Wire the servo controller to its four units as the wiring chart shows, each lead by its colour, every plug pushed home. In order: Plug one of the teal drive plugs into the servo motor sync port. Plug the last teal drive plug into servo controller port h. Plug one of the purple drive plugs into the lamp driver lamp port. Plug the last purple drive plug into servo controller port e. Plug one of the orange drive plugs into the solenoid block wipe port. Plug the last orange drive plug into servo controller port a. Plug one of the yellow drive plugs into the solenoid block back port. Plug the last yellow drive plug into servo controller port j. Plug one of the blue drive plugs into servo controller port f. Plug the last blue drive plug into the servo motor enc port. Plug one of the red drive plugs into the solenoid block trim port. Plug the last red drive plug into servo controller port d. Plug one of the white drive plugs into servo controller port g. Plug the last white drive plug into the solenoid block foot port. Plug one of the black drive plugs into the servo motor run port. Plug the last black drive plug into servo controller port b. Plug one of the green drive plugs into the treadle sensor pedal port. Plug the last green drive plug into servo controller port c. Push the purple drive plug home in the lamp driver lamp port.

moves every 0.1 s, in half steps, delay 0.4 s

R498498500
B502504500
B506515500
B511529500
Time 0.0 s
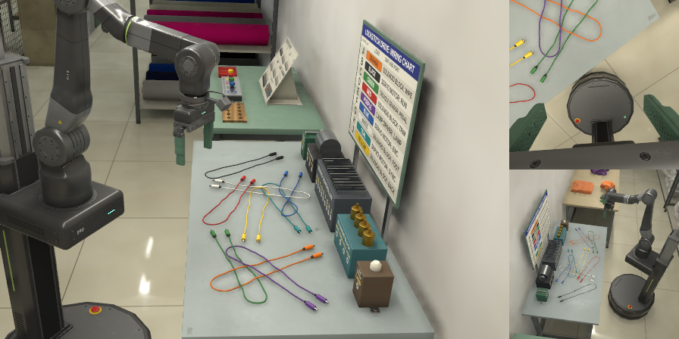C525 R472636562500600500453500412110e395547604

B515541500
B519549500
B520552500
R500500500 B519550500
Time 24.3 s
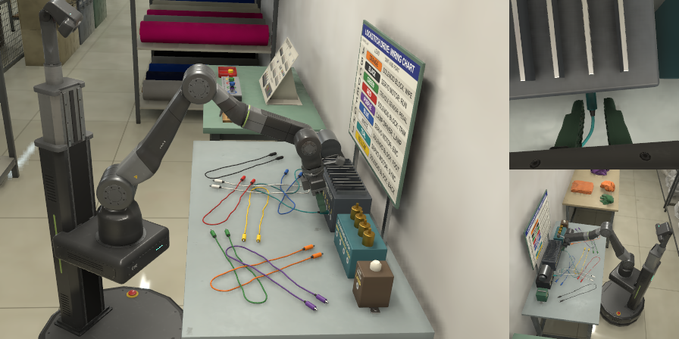C525 R566709633529596502507500400021e466613643

R490502376498536500500
R490502376498538500500
R490502376500540500500
R490506376500540500500
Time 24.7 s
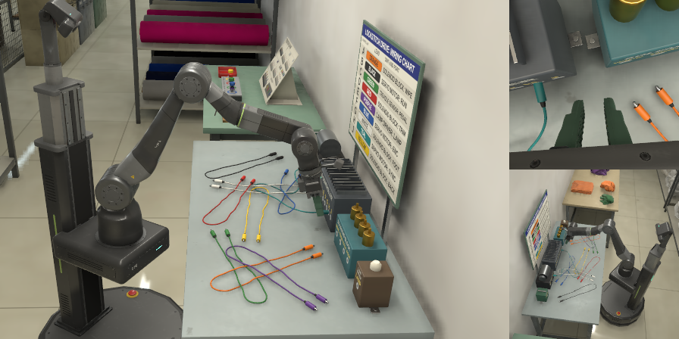C525 R562704609529596497487501401021e463612633

R487508378498538500500
R487508380498536500500
R489510378498534498500
R491516385498528498500
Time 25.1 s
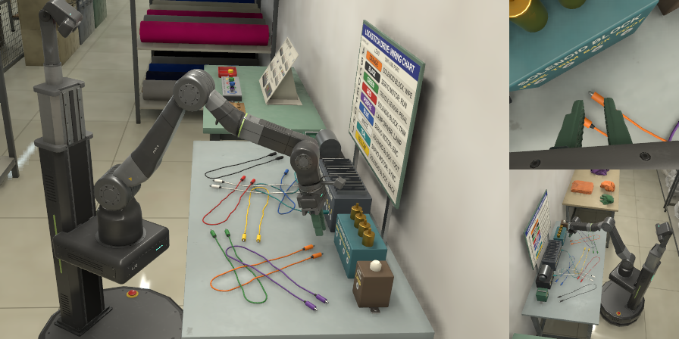C525 R560704585527596490462501407021e465614625

R491520401500522500500
R493520421500516500500
R495516447498510500500
R495508471
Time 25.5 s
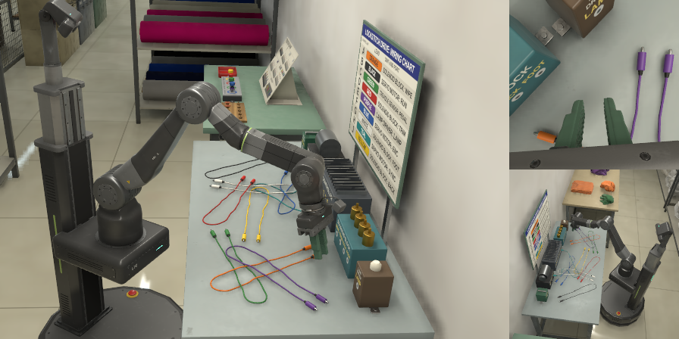C525 R558707558523596482438500421021e469620614

R497502490
hold
hold
hold
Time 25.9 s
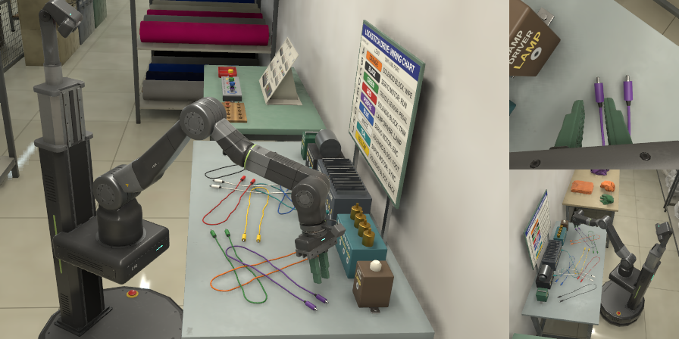C525 R556711540521596479429500430021e473627605

hold
R500498502
hold
R500498502
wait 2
R500510500
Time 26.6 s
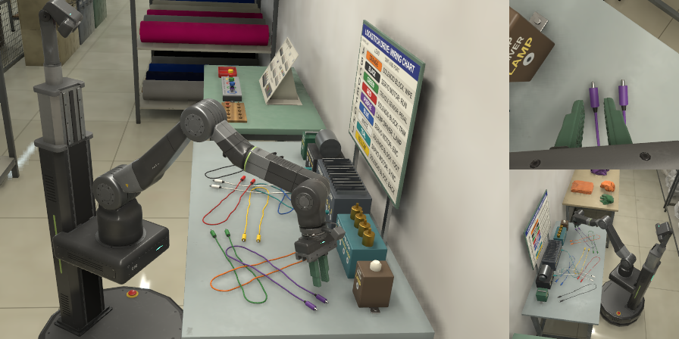C525 R556712539521596479429500430021e473627604

R502524498
R502538496
R500542498
R498536500500498500500
R500526500
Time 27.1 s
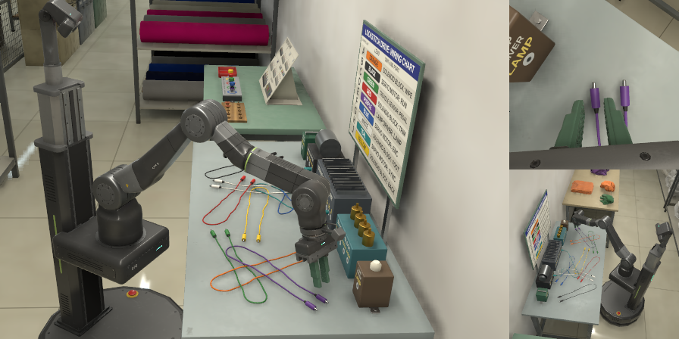C525 R556714539521596479429500430021e474629604

R498518500
R498510502500500498478
R498502502
hold
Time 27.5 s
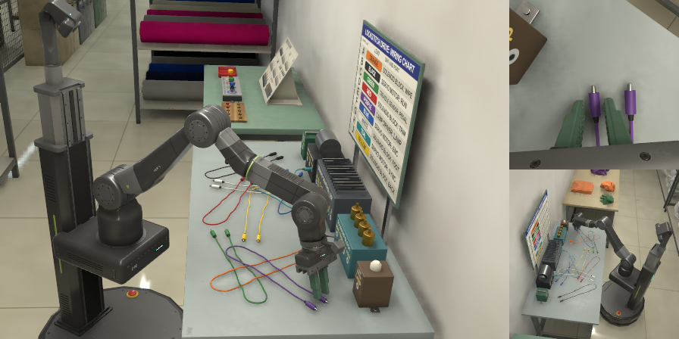C525 R557722538521596479429500429021e476631603

hold
hold
hold
hold
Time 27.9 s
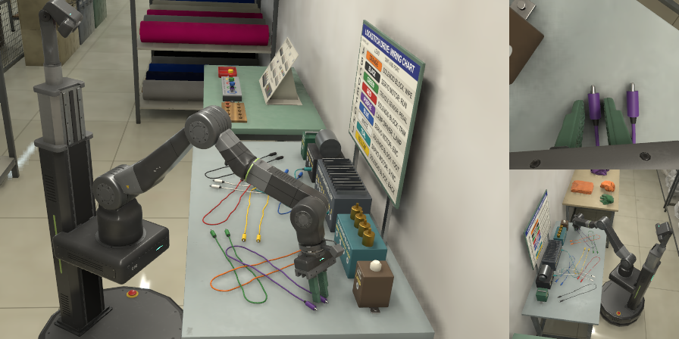C525 R557724538521595479429500429021e476632602

hold
R502486500
R504472500
R504460502500494500500
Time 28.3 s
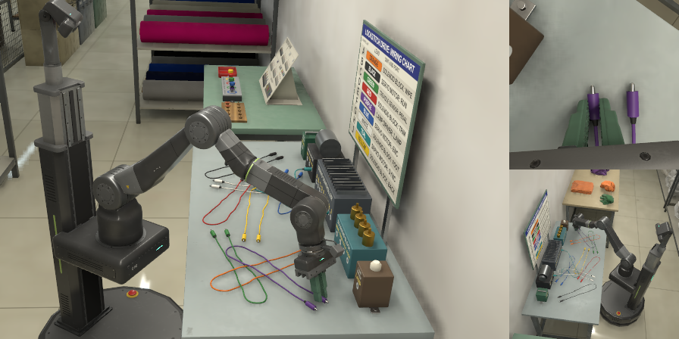C525 R557724538521595479429500429011e476632602

R504456502500486500500
R506450503500470500500
R508448503500452500500
R508448503500442500500
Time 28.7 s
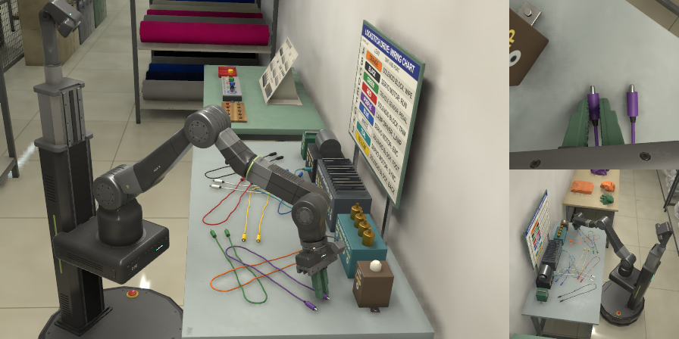C525 R557720538522595479430500429011e476631602

R508452503500440500500
R508466503500448500500
R510486501500458500500
R518508502500460500500
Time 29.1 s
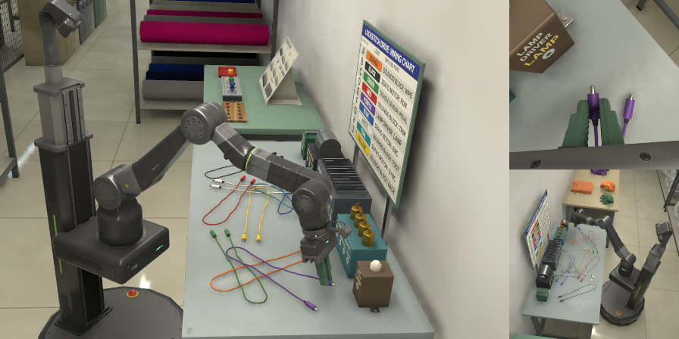C525 R559708539527595487457500410011e473628602

R526522504500460500500
R530528505500470498500
R528528505500482498500
R526526504500492500500
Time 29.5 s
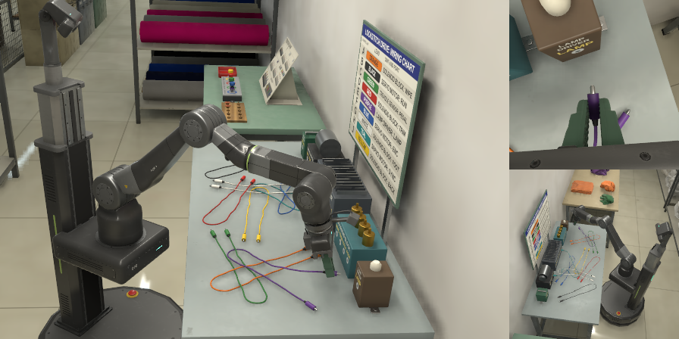C525 R562704539529595496488500401011e473630600

R524524504
R518516504
R510510501
hold
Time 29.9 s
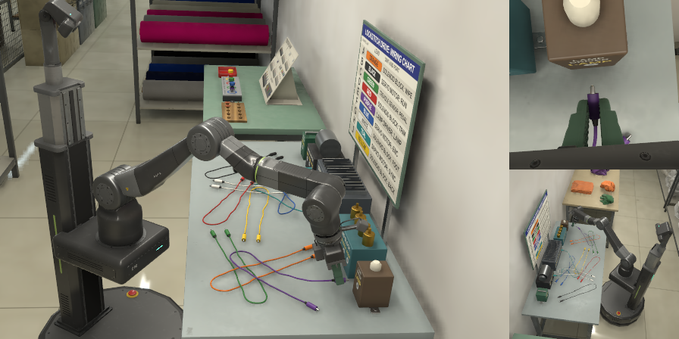C525 R568711540530595503508500400011e479638596

hold
hold
R502498502
R506498503
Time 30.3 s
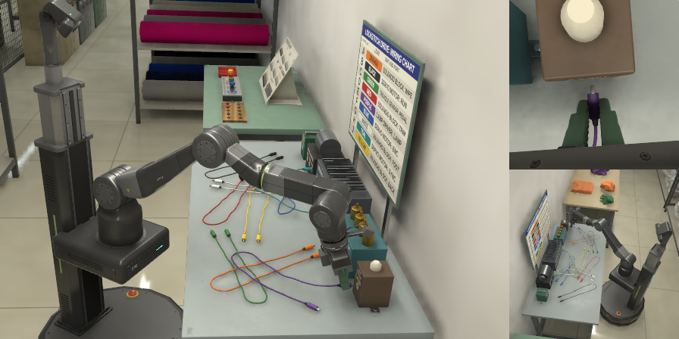C525 R572714540530596503508500400011e482643596

R508498503
R510498501
R514498501
R516498503
R520498504
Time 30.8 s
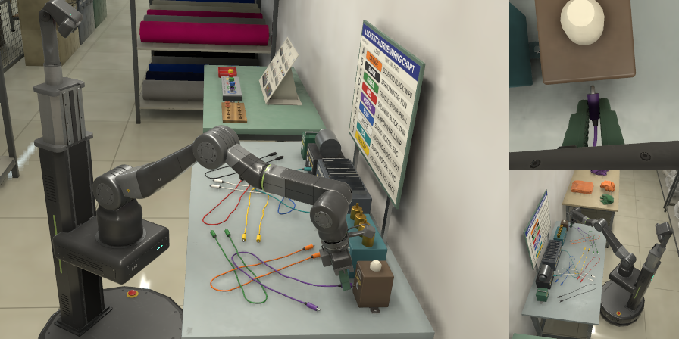C525 R572714540529596503508500400011e483644596

R522500504
R520500504
hold
R506498503498500496500
